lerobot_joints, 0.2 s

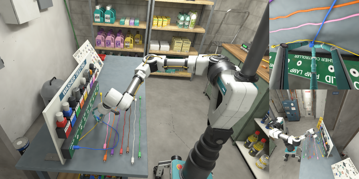R joints 84 20 -103 93 48 -82 24, 717 -53 24, 46 -23 -86, 51 86 5, 16, tips 0 -32 199, 5 3 200, -5 0 200. Torso joints 297. Base. Camera 395 642 783, 10 -81 -57, -99 -16 6
{"j1.pos": 83.7, "j2.pos": 19.8, "j3.pos": -103.2, "j4.pos": 92.9, "j5.pos": 47.7, "j6.pos": -82.4, "j7.pos": 24.1, "grip.pos": 9, "thumb_x.pos": 0.0, "thumb_y.pos": -31.7, "thumb_z.pos": 199.2, "index_x.pos": 5.3, "index_y.pos": 3.3, "index_z.pos": 200.1, "middle_x.pos": -4.6, "middle_y.pos": 0.4, "middle_z.pos": 199.7, "t1.pos": 297.0, "forward.pos": 0.0, "left.pos": 0.0, "turn_left.pos": 0.0}

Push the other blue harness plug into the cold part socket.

{"j1.pos": 83.3, "j2.pos": 19.3, "j3.pos": -104.1, "j4.pos": 92.0, "j5.pos": 47.5, "j6.pos": -81.5, "j7.pos": 24.8, "grip.pos": 0, "thumb_x.pos": 0.0, "thumb_y.pos": -27.7, "thumb_z.pos": 200.2, "index_x.pos": 3.2, "index_y.pos": 1.8, "index_z.pos": 199.4, "middle_x.pos": -2.3, "middle_y.pos": 1.1, "middle_z.pos": 198.9, "t1.pos": 298.3, "forward.pos": 0.1, "left.pos": 0.1, "turn_left.pos": 0.0}
